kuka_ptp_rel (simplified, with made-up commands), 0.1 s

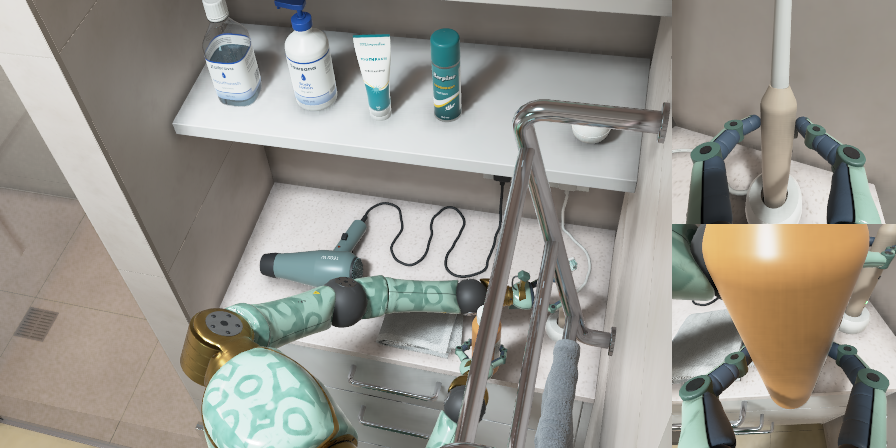R joints 4 -1 -17 112 19 -50 71, 430 1 126, 77 50 -40, 54 -84 0, 42, tips 0 -23 94, 0 29 96. L joints 60 8 -79 38 -139 -18 -68, 607 -30 137, 77 -63 -7, -63 -77 -1, 23, tips 0 13 97, 0 -21 97. Torso joints 501. Camera -134 -541 1465, 32 55 -77, 76 -63 -13

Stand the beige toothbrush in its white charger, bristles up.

R: PTP_REL {A1 1.25, A2 -0.45, A3 0.08, A4 1.63, A5 -0.37, A6 -2.97, A7 0.82}
R: GRIP(27.4)
L: PTP_REL {A1 -0.23, A2 0.49, A3 0.44, A4 0.94, A5 0.08, A6 0.41, A7 -0.51}
L: GRIP(32.4)
L: SET_thumb({thumb_x 0.0, thumb_y 5.2, thumb_z -0.2})
L: SET_index({index_x 0.0, index_y -3.3, index_z 0.2})
